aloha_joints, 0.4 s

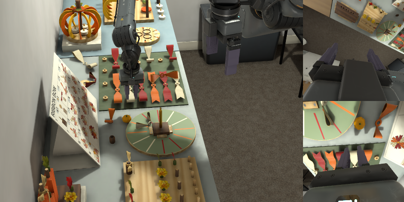R joints 76 36 -118 100 -57 -20 -112, 398 -211 79, 3 -4 -100, 99 -12 3, 25. L joints 6 142 7 110 -80 53 115, 345 440 623, 0 0 -100, 0 -100 0, 94. Torso joints 734. Base. Camera 838 1339 1255, -26 -76 -60, -94 34 -2
[0.110, 2.485, 0.115, 1.921, -1.400, 0.928, 2.009, 1.00, 1.322, 0.632, -2.060, 1.745, -0.994, -0.348, -1.947, 0.27, 0.734, 0.000, 0.000, 0.000]

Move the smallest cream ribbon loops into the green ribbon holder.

[0.110, 2.486, 0.115, 1.919, -1.400, 0.930, 2.008, 1.00, 1.275, 0.400, -2.028, 1.773, -1.104, -0.441, -1.726, 0.27, 0.733, 0.000, 0.000, 0.000]
